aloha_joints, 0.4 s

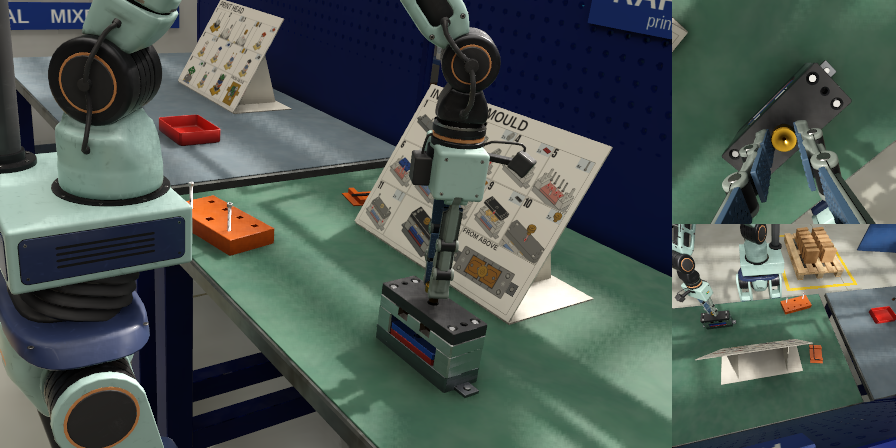R joints 42 26 2 115 -1 40 -9, 365 -279 126, 0 0 -100, -50 -87 0, 25. Torso joints 431. Base. Camera -236 -913 548, 52 76 -39, 84 -54 8
[0.729, 0.447, 0.040, 2.002, -0.025, 0.696, -0.153, 0.18, 0.431, 0.000, 0.000, 0.000]

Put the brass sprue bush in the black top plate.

[0.725, 0.468, 0.038, 2.006, -0.026, 0.669, -0.150, 0.00, 0.431, 0.000, 0.000, 0.000]
